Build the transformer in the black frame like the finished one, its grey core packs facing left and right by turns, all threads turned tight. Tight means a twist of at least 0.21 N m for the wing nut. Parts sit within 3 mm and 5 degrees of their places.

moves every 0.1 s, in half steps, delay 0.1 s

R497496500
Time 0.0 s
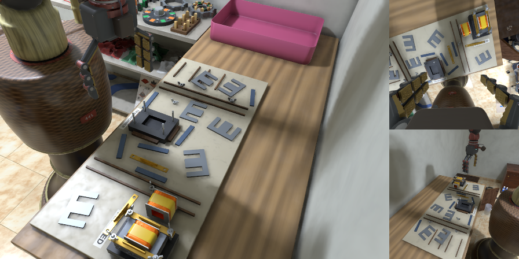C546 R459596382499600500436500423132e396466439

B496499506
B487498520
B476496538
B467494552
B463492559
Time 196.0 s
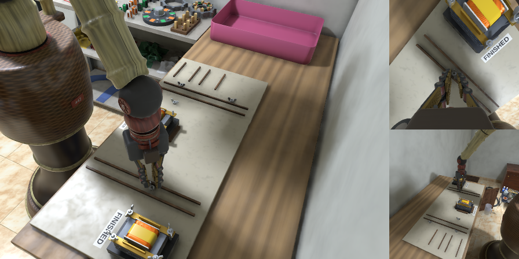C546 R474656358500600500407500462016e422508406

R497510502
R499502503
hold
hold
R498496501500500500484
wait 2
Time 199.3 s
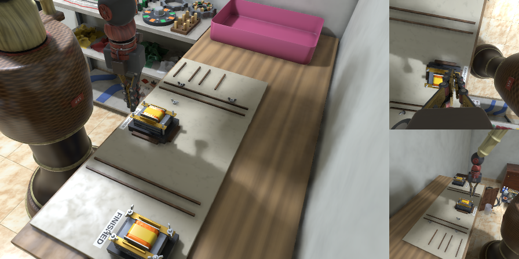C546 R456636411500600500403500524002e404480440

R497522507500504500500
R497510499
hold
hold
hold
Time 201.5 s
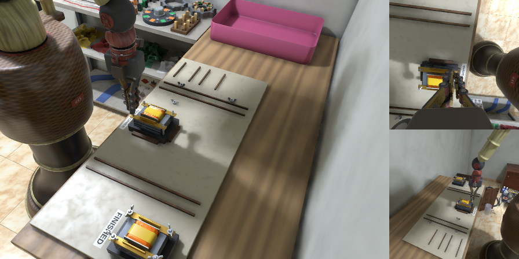C546 R454642414500600500404500528002e407483439

R497504499
hold
hold
hold
hold
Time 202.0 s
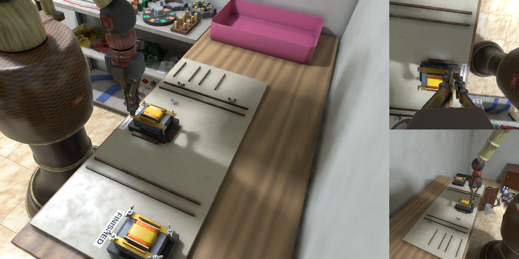C546 R454643414500600500404499528002e408483439

R497500499
R497504499
R497504499
R499504498
hold
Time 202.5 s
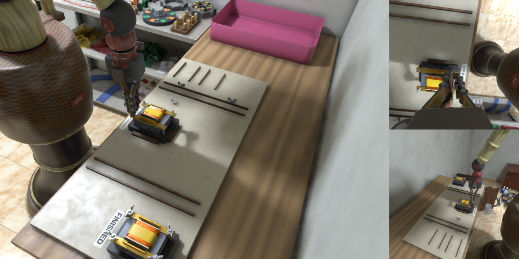C546 R454644414500600500404500528002e408484439

R497500499
hold
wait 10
R497500499500512500500
R497500499500526500500
R497500499499550498500
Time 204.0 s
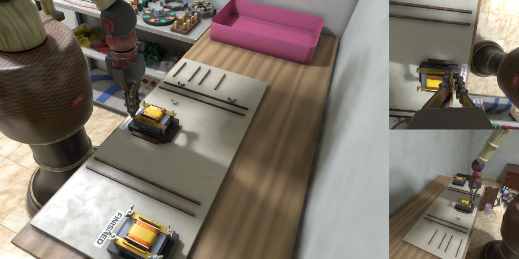C546 R454644414500600500405500531002e408484439

R497500499499572498500
R497500499500586500500
R497500499502594499500
R497500499502598499500
R497500499500598500500
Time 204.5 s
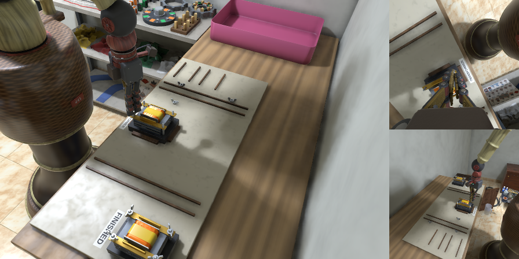C546 R455644414500600500443500582002e408484439

R497500499500596500500
R497500499500590500500
R497500499500568500500
R497500499500544500500
R497500499500532500500
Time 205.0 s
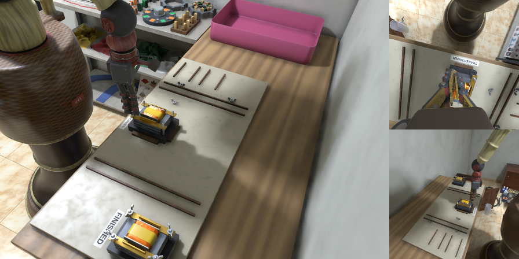C546 R455644414500600500520500598002e408484439

R497498499502528499500
R497500499503524498500
R494500499505520497510
R494500499503512498508
hold
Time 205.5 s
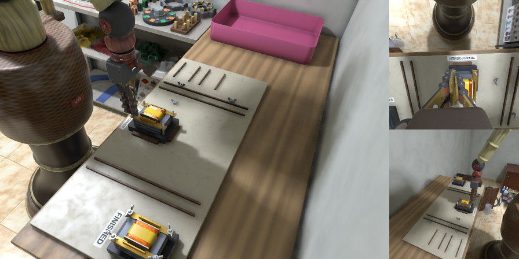C546 R454644414501600502543498590002e408484438

hold
hold
hold
R498496501499500498531
hold
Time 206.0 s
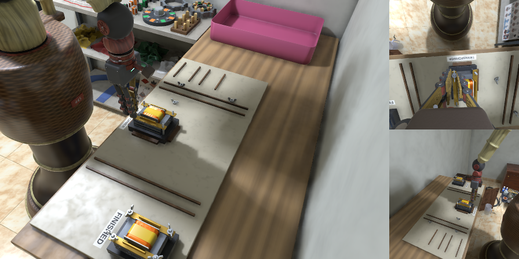C546 R454644414501600503544497590014e408484437

R497498499
hold
hold
hold
hold
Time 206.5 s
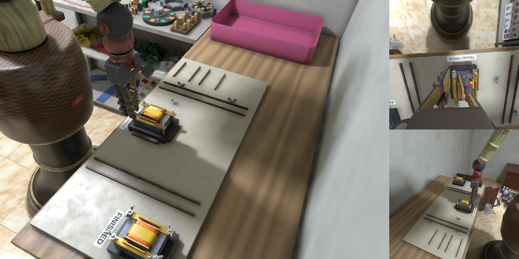C546 R454645414502600502544497590026e408484438

hold
hold
hold
R497494499499488498500
R497492499499478498500
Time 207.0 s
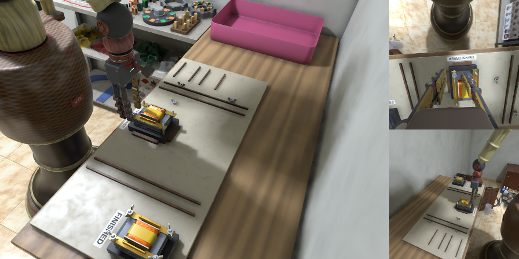C546 R454644414502600502544497590045e408484438

R497486499499482498500
R499482498500486500500
R498486497499474498500
R498492494495452496500
R496496491491426494500
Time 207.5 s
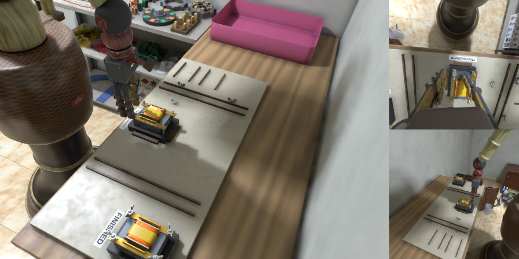C546 R454642414503600502526498596045e405483439

R495494489488406493500
R497494488487398495500
R497494488485398496500
R496494491484410498500
R494496492487424499500
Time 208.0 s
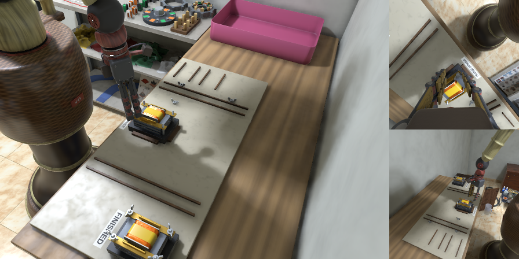C546 R454641411509600496446508584045e402482440

R497496495490446500500
R499498496494468499500
R498504497497486499500
R498512501
R508508516
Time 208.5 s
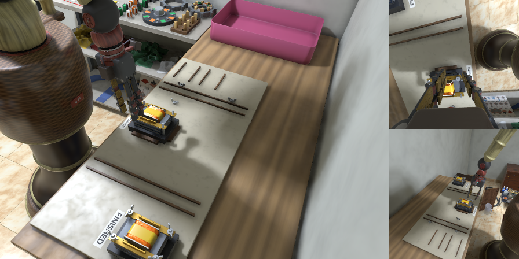C546 R453642409512599493416514552045e401482440

R520500533
R529496536
R536496529
R536498510
R529498490
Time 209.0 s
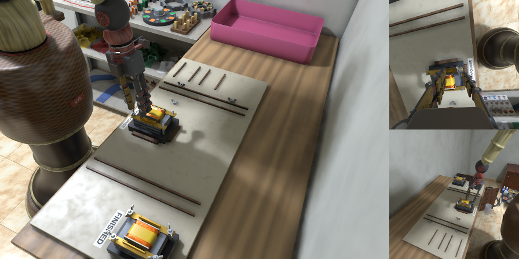C546 R459643416512599492416514552045e405483443

R514496478
R500494476
R494486485
R491480494
R477484494
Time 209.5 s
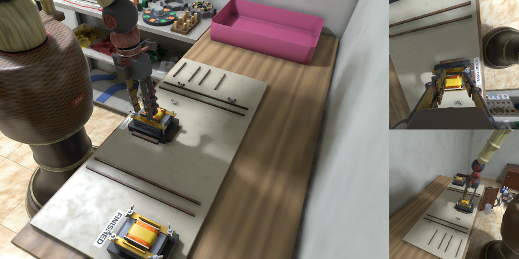C546 R463642412512599493416514553045e407484441

R462494490
R453500488
R455502487
R470508491
R490512500
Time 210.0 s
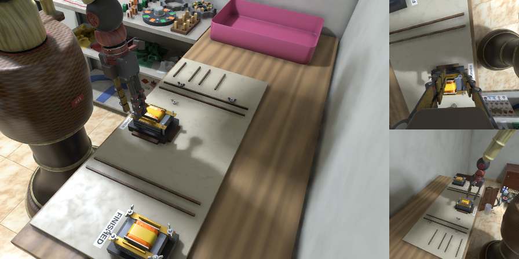C546 R455641410512599493416514552045e401482441

R510508518
R521502531
R531498535
R536496529
R536496510
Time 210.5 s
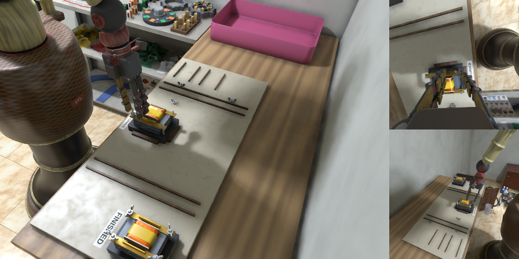C546 R458643414512599493416514552045e404483442

R529496490
R514496478
R498496475
R493488483
R494480494
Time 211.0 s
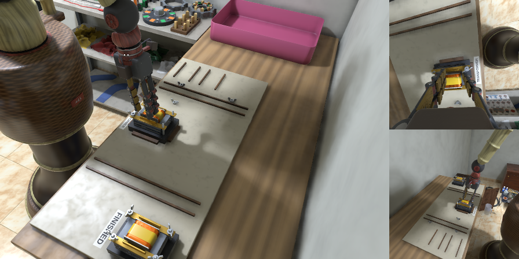C546 R464643413512599493416514552045e407484441

R496482501
hold
hold
hold
R479498495
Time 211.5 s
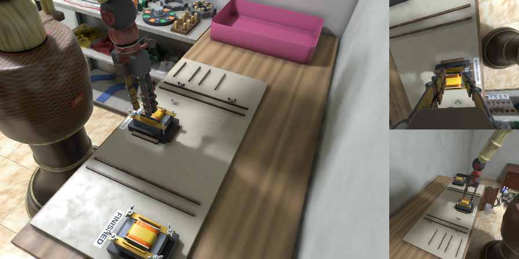C546 R463641412512599493416514552045e405483442

R459496489
R449498486
R455500487
R471508493
R492512498
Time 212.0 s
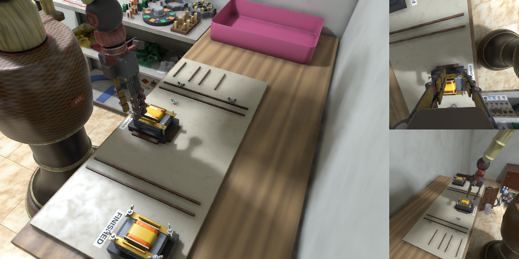C546 R454641410513599493416514552045e401482441

R508510516
R521502531
R529496536
R536496529
R536498510
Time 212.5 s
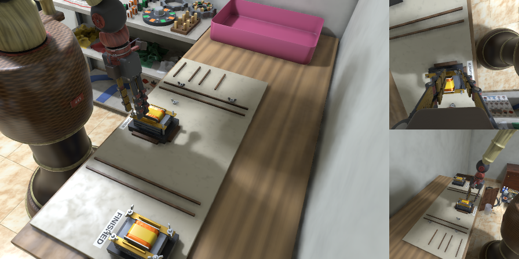C546 R457643414512599493416514552045e404483442

R529498490
R514496478
R500494476
R493486483
R491480494
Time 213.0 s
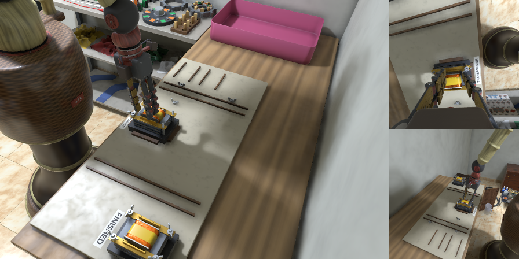C546 R464643413512599493416514552045e407484441

R478484496
R463492491
R452498486
R455502487
R470510491
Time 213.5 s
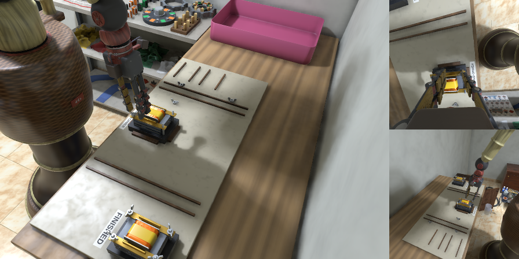C546 R457641410513599493416514552045e402482441

R490514500
R508508516
R522500533
R530496538
R536496529
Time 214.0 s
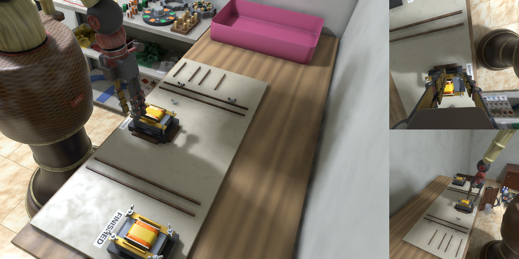C546 R456643413512599493416514552045e403483441

R534498508
R528498488
R514496478
R500494476
R494486485
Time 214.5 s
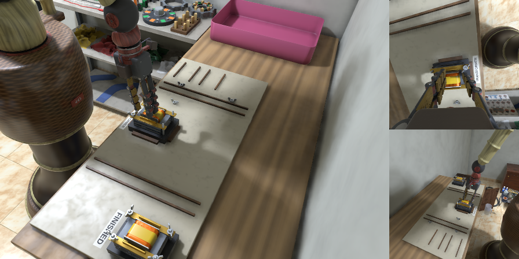C546 R464643414512599493416514552045e407485442

R491480494
R477484494
R462494490
R453498488
R455502487
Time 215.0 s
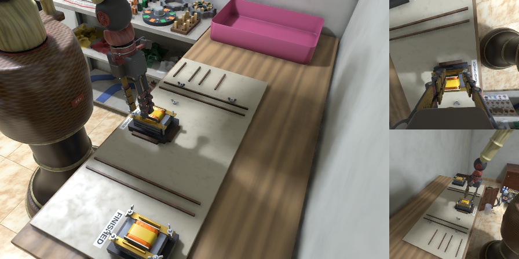C546 R459641411512599493416514552045e403482441

R470508491
R490514500
R510508518
R522500533
R531496535
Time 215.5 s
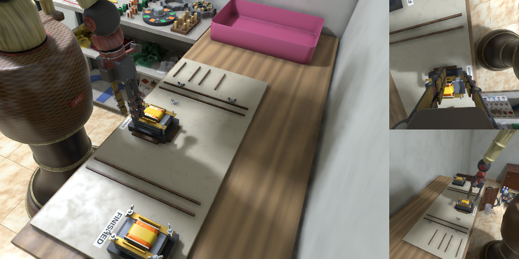C546 R454643411512599493416514552045e402483440

R536496529
R534498508
R528498488
R514496478
R499494477
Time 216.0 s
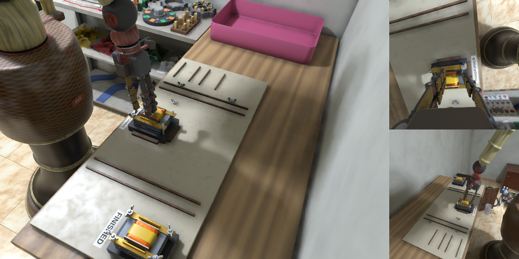C546 R463643415512599493416514552045e407484442

R494488485
R494480494
hold
hold
R500498500
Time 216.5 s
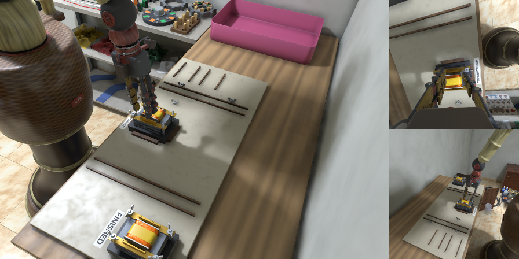C546 R463641412512599493416514552045e405483441

hold
hold
hold
R496496501
hold
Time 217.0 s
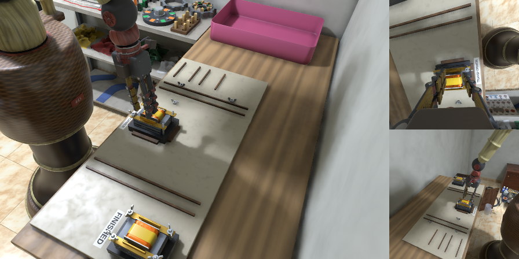C546 R463641412512599493416514552045e406483441

hold
R497498499
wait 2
R479496495
R459496489
R449498486
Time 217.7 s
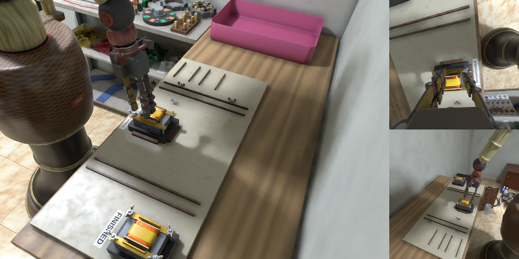C546 R461641412512599493416514552045e405483441

R453500488
R473508492
R492514498
R508510516
R521500531
